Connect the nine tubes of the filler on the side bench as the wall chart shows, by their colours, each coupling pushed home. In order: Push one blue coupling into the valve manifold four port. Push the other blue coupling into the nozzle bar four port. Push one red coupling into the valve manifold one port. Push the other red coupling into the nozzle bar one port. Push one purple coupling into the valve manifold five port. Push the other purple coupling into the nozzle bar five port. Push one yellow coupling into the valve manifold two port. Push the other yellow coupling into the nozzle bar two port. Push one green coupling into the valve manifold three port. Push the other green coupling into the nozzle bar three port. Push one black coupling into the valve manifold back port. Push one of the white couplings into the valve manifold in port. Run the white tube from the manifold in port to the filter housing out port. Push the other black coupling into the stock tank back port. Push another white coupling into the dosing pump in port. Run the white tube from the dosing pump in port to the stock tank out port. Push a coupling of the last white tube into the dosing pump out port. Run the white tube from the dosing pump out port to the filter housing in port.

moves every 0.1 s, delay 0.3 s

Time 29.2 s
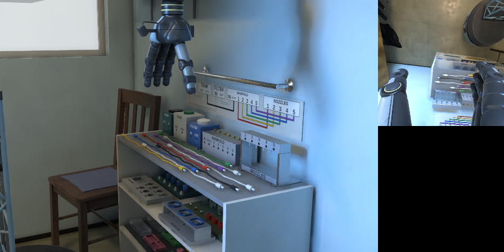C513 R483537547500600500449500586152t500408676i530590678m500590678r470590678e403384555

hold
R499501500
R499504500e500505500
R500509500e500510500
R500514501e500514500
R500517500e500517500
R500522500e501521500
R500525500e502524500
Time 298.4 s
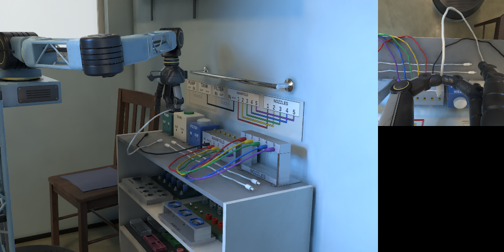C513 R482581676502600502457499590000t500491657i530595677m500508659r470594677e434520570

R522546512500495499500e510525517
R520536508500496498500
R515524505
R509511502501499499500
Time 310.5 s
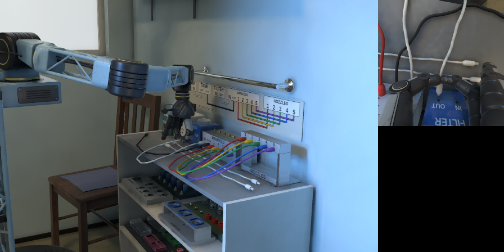C513 R490615699499600500447499585000t500489658i530603673m500507660r470593677e448538592

Rr500499500
Ri500501499r500502500
R502500502r500503499
R503499503
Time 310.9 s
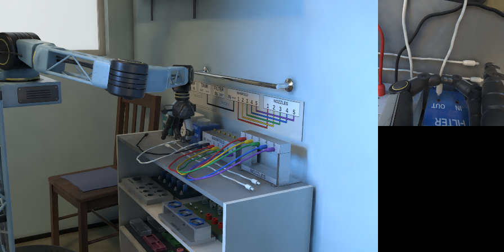C513 R490615699500600500447500585000t500489658i530606672m500507660r470591677e448538592

R503499503i500498501
R503499502i500496502
R504499502
R504498502i500496502
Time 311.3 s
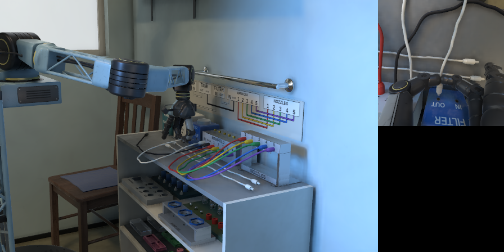C513 R491615700500600500447500585000t500489658i530607671m500507660r470594676e449538592

R503498502i500496502
R503499502i500496502
R503500502
R502501502i500497501
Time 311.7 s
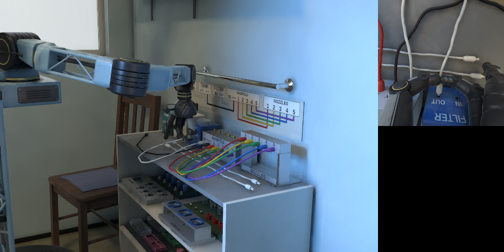C513 R493615700500600500447500585000t500489658i530602673m500507660r470594676e450537594

R502502502
R502502501i500498501
R501502501i500498501
R501502501
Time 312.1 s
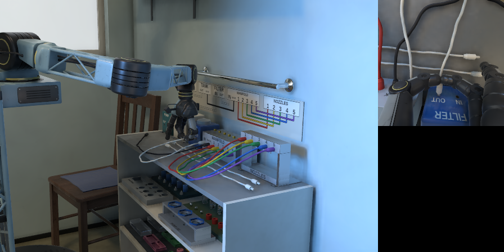C513 R494615701500600500447500585000t500489658i530597675m500507660r470594676e450537595

R502502502
R503501502
R502500502t500510494m500484490
R502500502t500511493m500481488
